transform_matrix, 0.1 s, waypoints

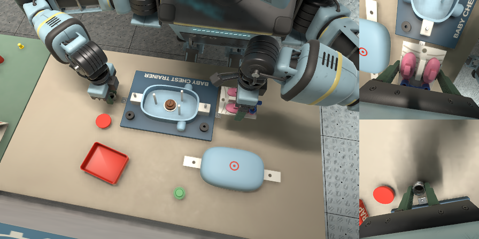R 352 -335 17, 1 0 -100, -100 1 -1, 30. L 356 86 113, 0 1 -100, -100 1 0, 90. Base. Camera 692 -25 741, -37 -8 -92, -17 99 -2
right matrix: -0.008 -1.000 0.012 0.352 -1.000 0.008 -0.003 -0.335 0.003 -0.012 -1.000 0.017; gripper: 0.030
left matrix: -0.006 -1.000 0.000 0.356 -1.000 0.006 0.007 0.086 -0.007 0.001 -1.000 0.113; gripper: 0.090
base: 0.000 0.000 0.000

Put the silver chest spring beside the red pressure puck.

right matrix: -0.007 -1.000 0.011 0.352 -1.000 0.007 0.000 -0.335 0.000 -0.011 -1.000 0.028; gripper: 0.049
left matrix: -0.005 -1.000 0.003 0.356 -1.000 0.005 0.008 0.085 -0.008 -0.003 -1.000 0.114; gripper: 0.088
base: -0.001 0.000 0.000
